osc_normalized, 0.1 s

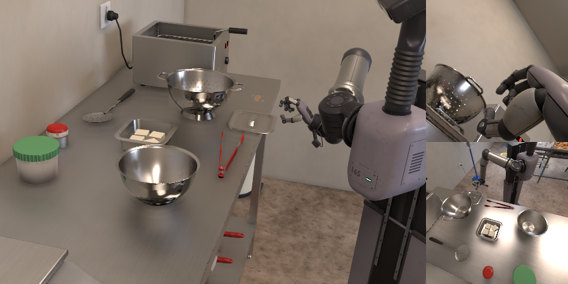R -42 -539 55, 70 -69 -20, 14 -14 98, 15, tips 14 20 90, 14 59 91, 6 36 63, -8 34 55. Camera 1123 830 765, -50 -75 -43, -85 53 6

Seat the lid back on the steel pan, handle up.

[0.000, 0.000, 0.000, 0.000, 0.000, 0.000, 0.62, 0.000, 0.000, 0.000, 0.000, 0.000, 0.000, 0.000, 0.000, 0.000, 0.000, 0.000, 0.000]
